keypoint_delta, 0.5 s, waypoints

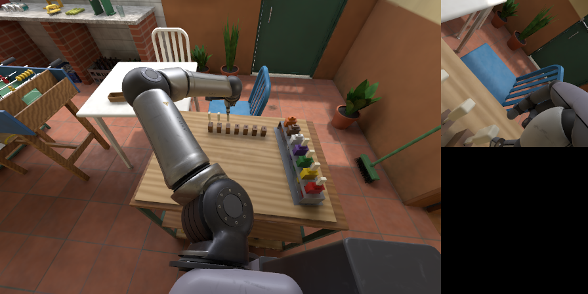R 37 486 594, 0 100 0, 12 0 99, 16, tips 13 19 104, 13 59 105, 6 37 62, -8 34 55. Base. Head -85 52. Camera 1418, 0 79 61, 100 0 0

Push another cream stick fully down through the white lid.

R500532500500500507499500493t500505500i500496500m500500500r500500500 B500500500
